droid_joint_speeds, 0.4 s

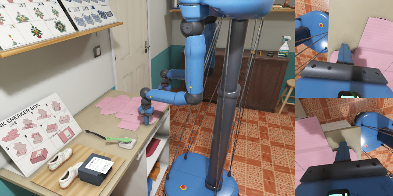R joints -5 -11 97 -2 -87 -87, 365 -199 18, 0 -3 -100, -100 -2 0, 0. L joints -8 -11 98 -2 -87 -80, 356 182 19, 0 3 -100, 100 2 0, 0. Torso joints 795. Base. Camera -153 1226 807, 38 -80 -46, -91 -41 -3

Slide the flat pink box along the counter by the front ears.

[0.00, 0.00, 0.02, 0.00, -0.02, 0.00, 1.00, 0.00, -0.01, 0.02, 0.00, -0.01, 0.00, 1.00, 0.000, 0.000, 0.000, 0.000]
